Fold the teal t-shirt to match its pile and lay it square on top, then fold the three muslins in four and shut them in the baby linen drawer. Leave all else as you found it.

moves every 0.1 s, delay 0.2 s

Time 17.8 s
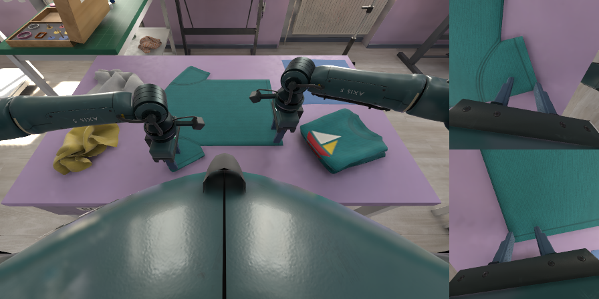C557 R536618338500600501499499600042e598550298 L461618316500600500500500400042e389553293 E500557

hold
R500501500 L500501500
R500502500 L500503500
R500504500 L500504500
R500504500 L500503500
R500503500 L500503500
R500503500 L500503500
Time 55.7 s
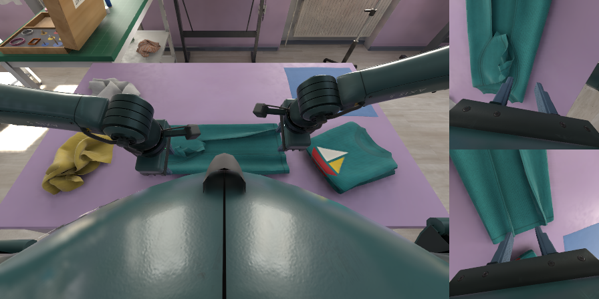C557 R535605324500596527500473596045e601519296 L460605307500598518500518402045e386538293 E500557

L500496498
R500499499
R500500500 L500500500
hold
R500500502500500500462 L500500502500500500462
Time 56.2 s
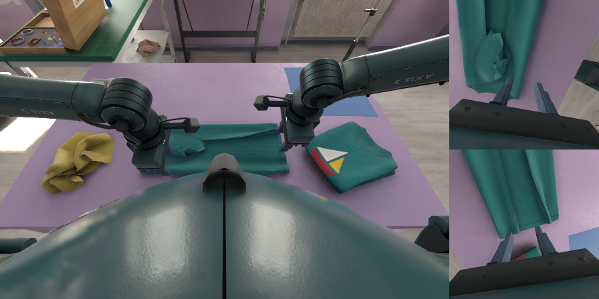C557 R535603322500598517500483598045e602517295 L460603305500600509500509400045e386537293 E500557

R501499509e497495501 L500500510
R502499517e496495502 L501499519501500500500
R502499524e494499504 L501499526
R502500527 L501500529502500500500
R502501528501500500500 L501502530502500500500
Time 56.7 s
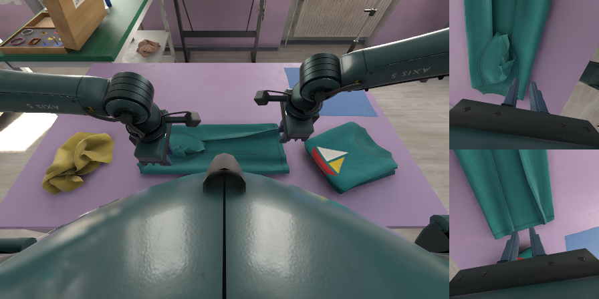C557 R536603327500598517500483598017e601516296 L461603310500600510500510400017e386537294 E500557

R502503528 L501504529502500500500
R502505526501500500500 L501505528502500500500
R502507525 L501507527503500500500
R502510522501500500500 L501509524503500500500
R502511519 L501512521503500500500
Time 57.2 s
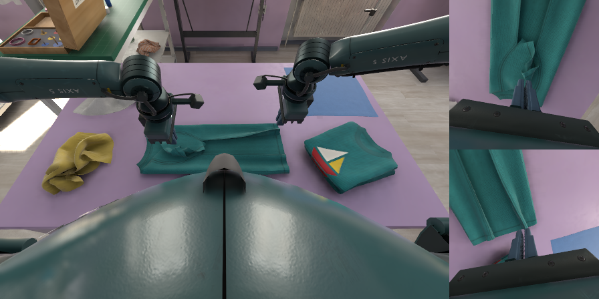C557 R537604341500598518500482598004e598518299 L461604325500599513500513401003e389537296 E500557

R502512515501500500500 L501513517
R501513512 L501513513502499500500
R501514508501500500500 L500513509503499500500
R500514505 L500514505
R500513502501500500500 L500513503502500500500
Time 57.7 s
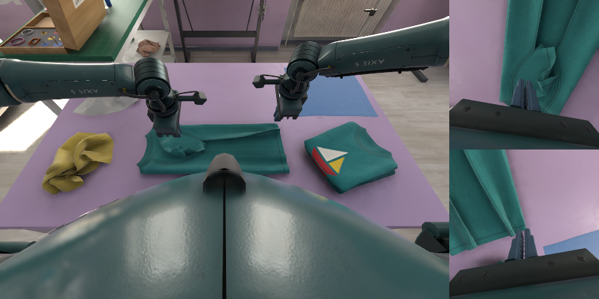C557 R537610349500598519500481598004e594523302 L462610334500599516500516401003e392540299 E500557

R500512500 L500511501502500500500
R501511499501500500500 L500510499
R500509498 L500508498501500500500
R500505494 L500504494501500500500e498499499
R500503491e501497499 L500502489e497498498
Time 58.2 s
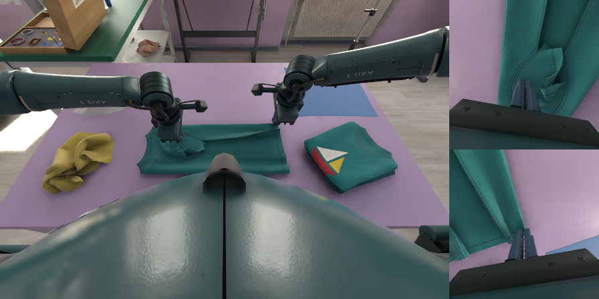C557 R537617350500598521500479598004e593526303 L462617336500598520501520402003e393543299 E500557

R500501490 L500500486e496500497
R499501490 L500500485e496500497
R500502489 L500500486
R501501488 L499500487
R500501488 L499500486
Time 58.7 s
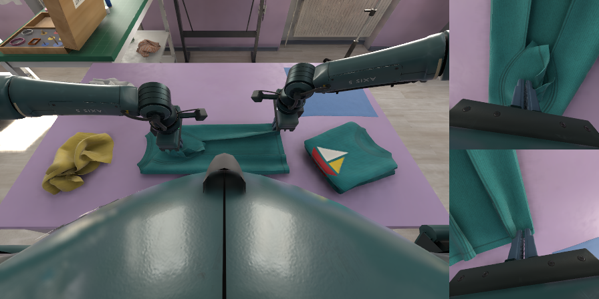C557 R537618346500598521500479598004e594526303 L462618330500598521500521402003e392543298 E500557

R500501488 L499500486
R500501488500500500497 L500500486
R500501487 L500501486
R500501487500500500507 L500501486
R500501486e506505496 L500500486
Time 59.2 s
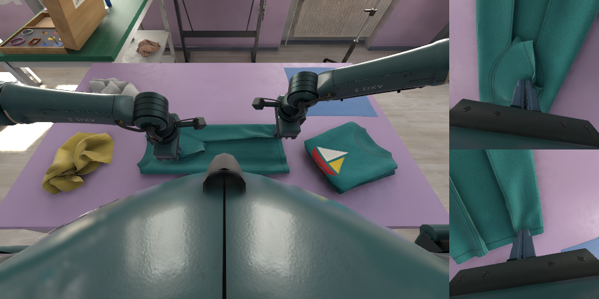C557 R537619339500598521500479598000e596526301 L461617322500598521500521402003e390544296 E500557

R500501486e506508496 L500500486
R500501487499500500537e507506496 L499500487500500500538
R500497490498500500500e504503497 L499498488498500500500
R499494493495500500500e501498499 L499496490495500500500
R497490496493500500500 L498492490493500500500
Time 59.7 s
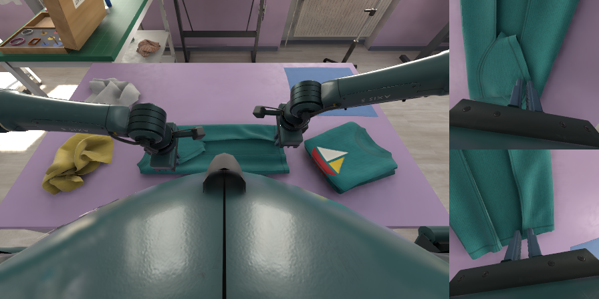C557 R538619332500598520500480598018e599528299 L461618315500598521501521402013e389545295 E500557

R495484499492500500500 L497487491492500500500
R492480500491500500500 L495483491491500500500
R490476503491500500500 L493479494491500499500
R490476504493500500500 L493478496492500499500
R490478505494500500500 L493480498494500500500
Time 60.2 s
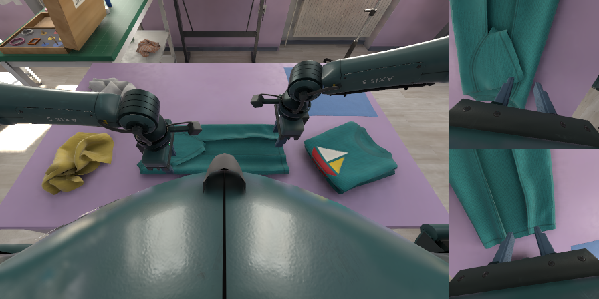C557 R535611331500600507500493600042e598525300 L459611310500600507501507400041e387542294 E500557

R494487503 L496487499
hold
L500500500499500500500
R500500500
hold
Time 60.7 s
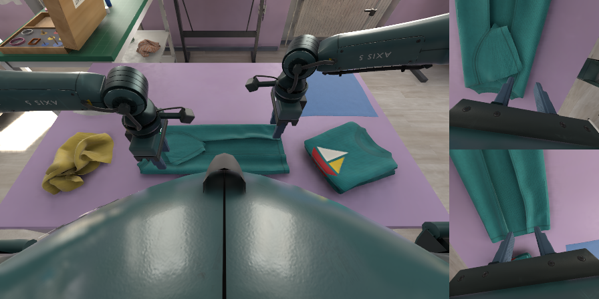C557 R532604332500600500500500600042e595522301 L457604310500600500501500400041e384538292 E500557

L500500500
B500501500
B500502500
B500504500
B500506500
B500508500
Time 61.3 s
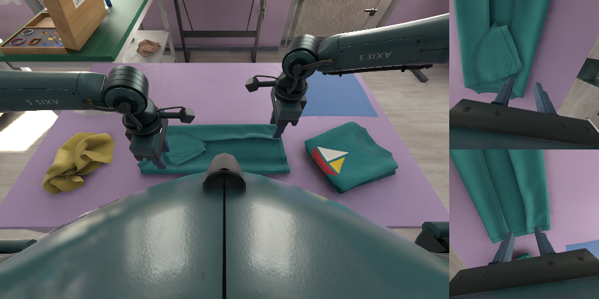C557 R532604332500600500500500600042e595522301 L457604310500600500501500400041e384538292 E500557

B500509500
B500509500
B500510500
B500510500
B500511500
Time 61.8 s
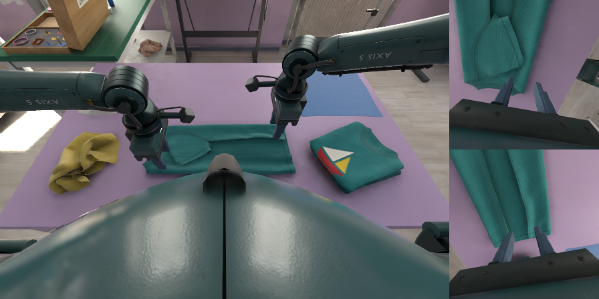C557 R532604332500600500500500600042e596522301 L457604310500600500501500400041e385538292 E500557

B500510500
B500510500
B499509500
B499508500
B500506500
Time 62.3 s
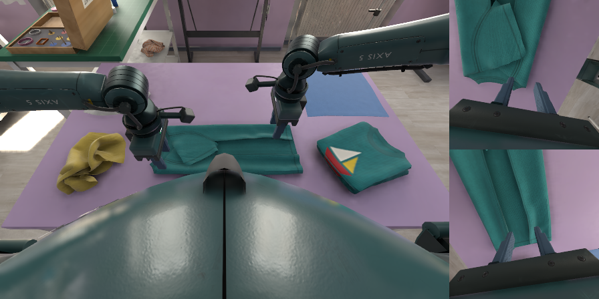C557 R532604332500600500500500600042e596522301 L457604310500600500501500400041e385538292 E500557

B501504500
B500503500
hold
hold
hold
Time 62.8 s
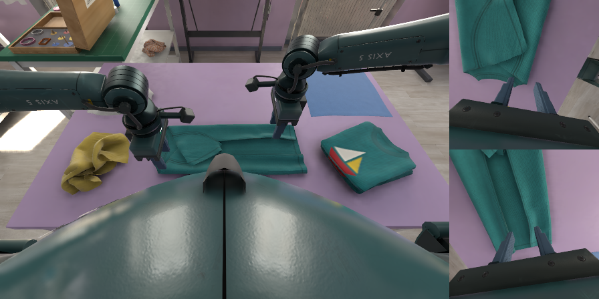C557 R532604332500600500500500600042e595522301 L457604310500600500501500400041e384538292 E500557

B500501500
B500502500
B500502500
B500502500
B500503500
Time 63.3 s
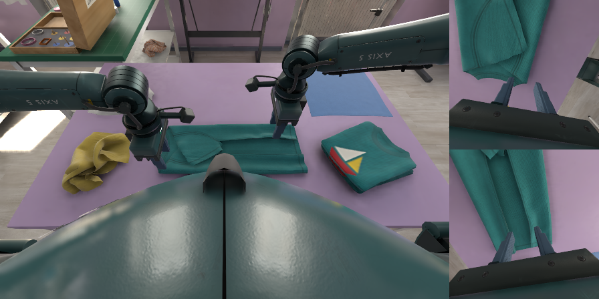C557 R532604332500600500500500600042e595522301 L457604310500600500501500400041e384538292 E500557

B500503500
B500504500
B500504500
B500504500
B500504500
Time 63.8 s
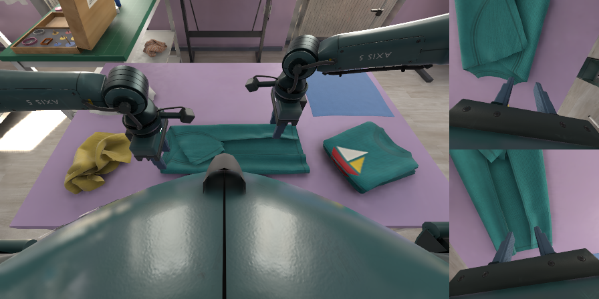C557 R532604332500600500500500600042e595522301 L457604310500600500501500400041e384538292 E500557

B500505500
B500505500
B500505500
B500505500
B500505500
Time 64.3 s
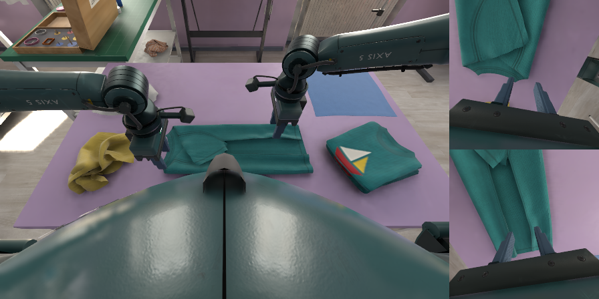C557 R532604332500600500500500600042e595522301 L457604310500600500501500400041e385538292 E500557

B500497500
B500492500
B500490500
hold
hold
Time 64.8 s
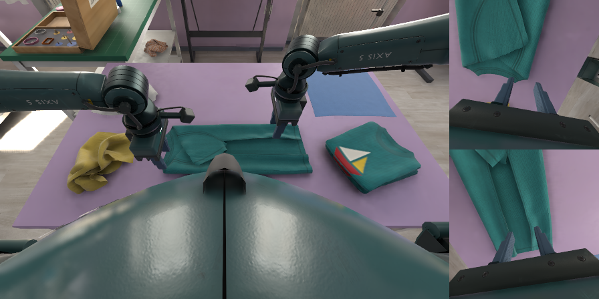C557 R532604332500600500500500600042e595522301 L457604310500600500501500400041e384538292 E500557

hold
hold
hold
hold
hold
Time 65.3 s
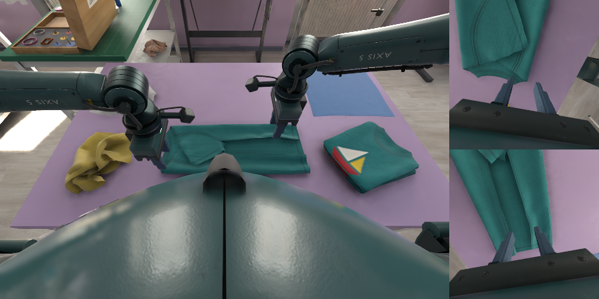C557 R532604332500600500500500600042e595522301 L457604310500600500501500400041e384538292 E500557

hold
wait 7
B500499500
B500496500
B500495500
B500495500
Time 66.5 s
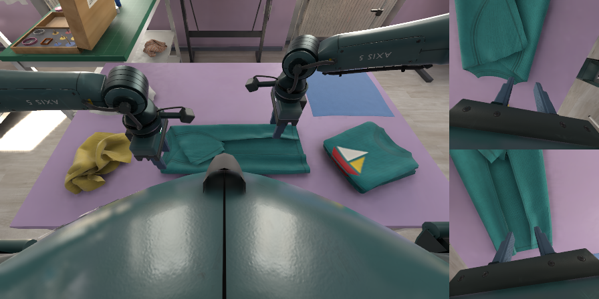C557 R532604332500600500500500600042e595522301 L457604310500600500501500400041e384538292 E500557

B499501500
B492503500
B480502500
B472500500
B475499500
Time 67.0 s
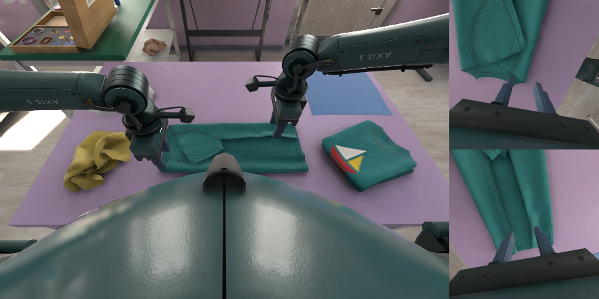C558 R532604332500600500500500600042e596522302 L457605309500600499501499400041e385538292 E500557

B487500500
B498504500
B502512500
B502520500
B501525500
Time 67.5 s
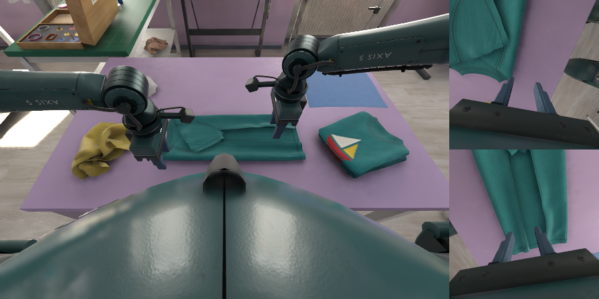C557 R532604332500600500500500600042e595522301 L457604309500600500501500400041e384538291 E500557

B500528501
B499529501
B500527500
B500523500
B500516500
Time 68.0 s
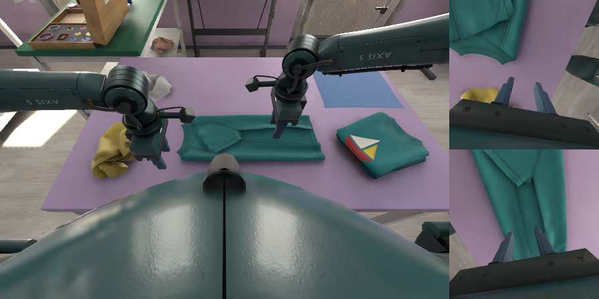C557 R532604332500600500500500600042e595522301 L457604310500600500501500400041e384538292 E500557

B500508500
hold
hold
hold
hold
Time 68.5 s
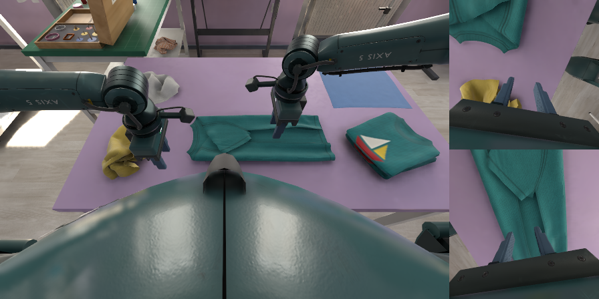C557 R532604332500600500500500600042e595522301 L457604310500600500501500400041e384538292 E500557

R499500501
R496499506500503500500 L503500502500503500500
R492499511499507500500 L506500503500507500500
R489499514499510499500 L508499504501510501500
R487499515499510499500 L508499505501511501500
R485498516500511499500 L509500506501511501500
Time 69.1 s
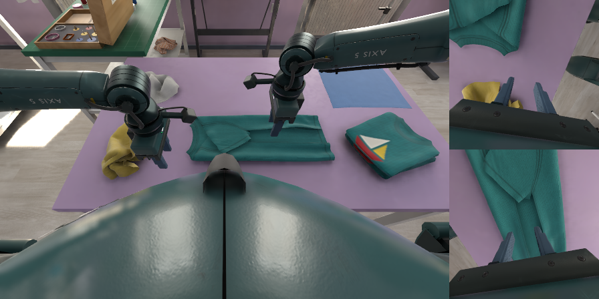C557 R530604335500600500505500600042e593522303 L458604310500600500496500400041e385538293 E500557

R484498517500512499500 L510500506501512501500
R481498516499514499500 L510500506501514501500
R479499516499515500500 L510501506501515501500
R477499515499515499500 L510501506501515501500
R476500515499516499500 L511501506501516501500
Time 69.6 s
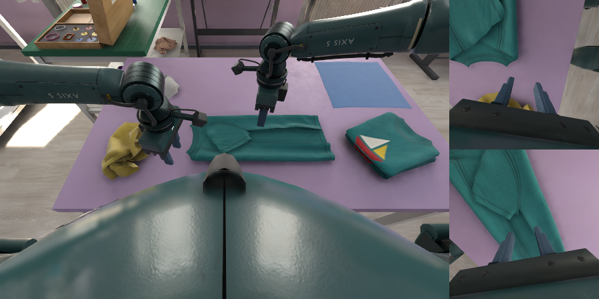C557 R522603343502600498526501597042e582523308 L463604313498600502474501403041e390538297 E500557

R474500513499517499500 L510501506501517501500
R474500513499517499500 L510502506501517501500
R472500511499518499500 L511503506502518501500
R472502510499518499500 L510503506502518501500
R473502508499518499500 L509504505501518501500
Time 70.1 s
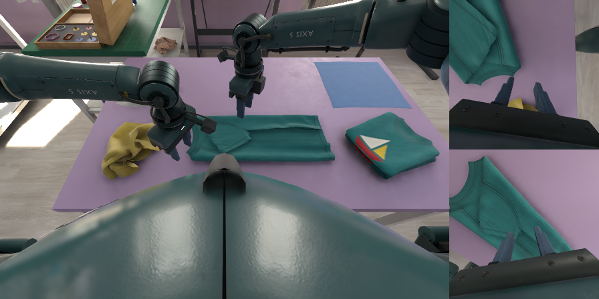C557 R509603350503600495553503585042e567526313 L468605316497600504448502415041e396538301 E500557

R473503506499518499500 L508504505501518501500
R474504505499518499500 L508505505501518501500e508496505
R475505504499518499500 L507505505501518501500e506497504
R477505503500518499500 L507505504502518501500
R478506502499517499500 L506506503501518501500
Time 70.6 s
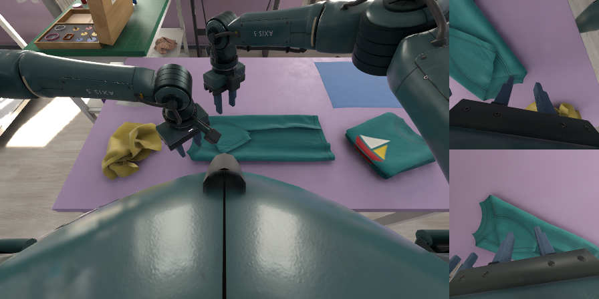C557 R495604354503600491578503563042e551530314 L473607319497600508423502437041e401537304 E500557

R481506502499517499500 L505505503501517501500
R482508501499516499500 L505505503501516501500
R485509500499516499500 L504506503501516501500
R487509500499515499500 L503506502501515501500
R490508500500514499500 L502506502501514500500
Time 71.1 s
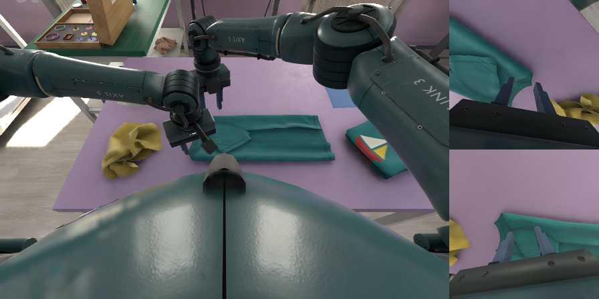C557 R484607355502599489593502536042e538535313 L476610321498599511407502464041e404538306 E500557

R491508500500513499500 L502506501501513500500
R494509500499512499500 L502506501501512501500
R495509499499511500500 L502505501501511501500
R497508500500509500500 L501505501501510501500
R498506500500507500500 L501504501501508500500
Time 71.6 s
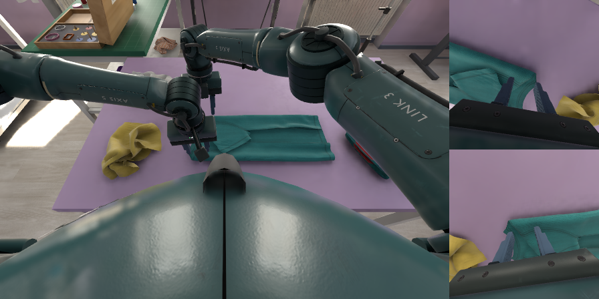C557 R479612355501599487599500512042e530539311 L478613322499599513401501488041e405538306 E500557

R498504500500505499500
L500501500500502500500
R500500500500500500500
hold
hold
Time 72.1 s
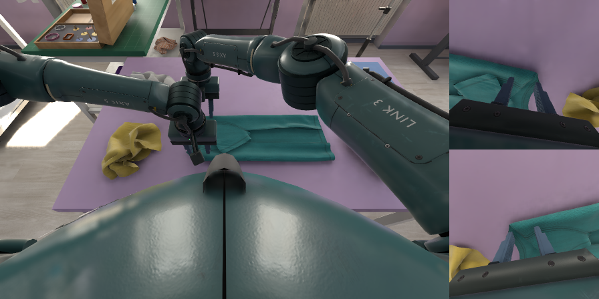C557 R478615355500599486600500500042e528541310 L478615322500599514400500500041e405539306 E500557

hold
L500499501
hold
hold
hold
R500504499 L500504500500499500500
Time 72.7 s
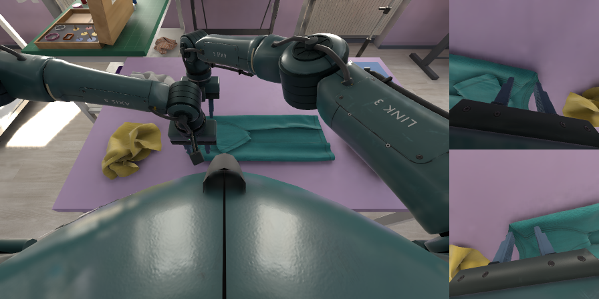C557 R478615355500599486600500500042e528541310 L478614322500599514400500500041e405539306 E500557

R500508499 L501508499
R500510499 L501510499
R500509499 L500508499
L500505499
hold
R500500500 L500501500
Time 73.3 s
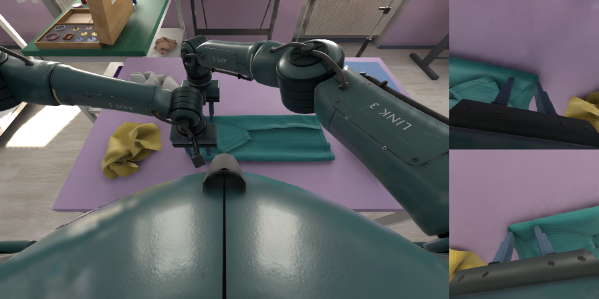C557 R478618355500599486600500500042e528543309 L478618322500599514400500500041e406541307 E500557

hold
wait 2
R500501500
R500502500 L500501500
R500503499 L500503501
R500503499 L500503501
